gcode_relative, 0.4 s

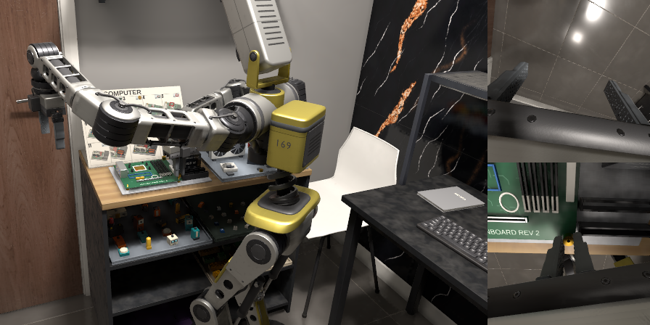R 389 -52 51, 0 0 -100, -33 -94 0, 15. L 433 443 332, 0 0 -100, -92 39 0, 110. Base. Camera -513 1184 798, 42 -81 -41, -87 -49 7

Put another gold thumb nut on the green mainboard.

T1 G91 G1 X0.1 Y0.3 Z-4.2 A0.0 B0.0 C-6.2 S10.2
